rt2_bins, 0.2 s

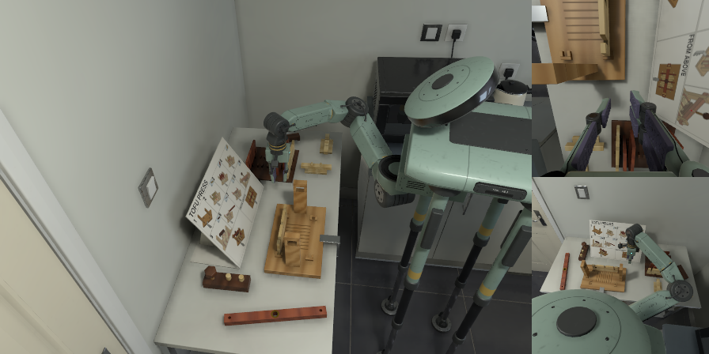R 651 -6 160, 0 1 -100, 99 16 0, 30. Base. Camera 259 1049 1227, 28 -67 -69, -94 -33 -7

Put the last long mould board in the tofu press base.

0 132 91 125 127 127 126 191 128 128 128
